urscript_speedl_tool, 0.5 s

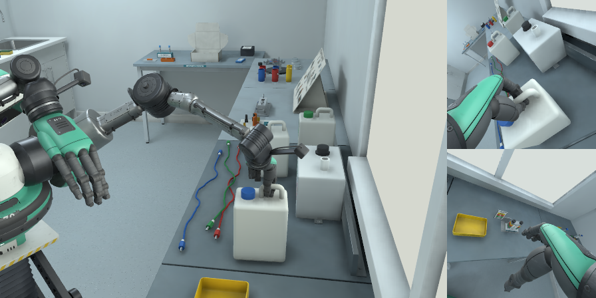R -268 374 679, 0 100 0, 77 0 -64, 96, tips 15 -12 123, 21 106 124, 4 106 125, -13 107 122, -28 104 102. L 103 565 954, 1 100 0, -21 1 -98, 0, tips 14 -49 121, 24 -51 124, 8 -56 124, -10 -43 56, -22 -42 51. Base. Camera 1600, -1 41 91, 100 2 0

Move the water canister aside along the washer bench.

speedl(in_tool([-0.001, 0.000, 0.000, 0.00, 0.00, 0.00]), a=5) # right
rq_move(0) # right
set_thumb([0.000, 0.000, 0.000]) # right
set_index([0.000, 0.000, 0.000]) # right
set_middle([0.000, 0.000, 0.000]) # right
set_ring([0.000, 0.000, 0.000]) # right
set_little([0.000, 0.000, 0.000]) # right
speedl(in_tool([0.001, 0.001, 0.018, 0.01, 0.00, 0.00]), a=5) # left
rq_move(255) # left
set_thumb([-0.015, 0.070, 0.046]) # left
set_index([0.010, -0.039, 0.020]) # left
set_middle([0.007, -0.039, 0.022]) # left
set_ring([0.000, 0.000, 0.000]) # left
set_little([0.000, 0.000, 0.000]) # left
set_base([0.001, 0.001, 0.000])
